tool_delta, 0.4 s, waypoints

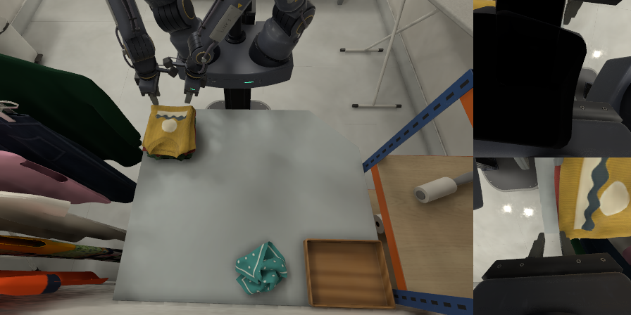R -311 714 582, -10 99 0, 0 0 -100, 30. L -191 711 585, -35 94 -2, -1 2 100, 30. Base. Camera 817, -2 91 42, 100 2 0

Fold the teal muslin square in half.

R499494480507500499500 L508506480493500497500 B500500500
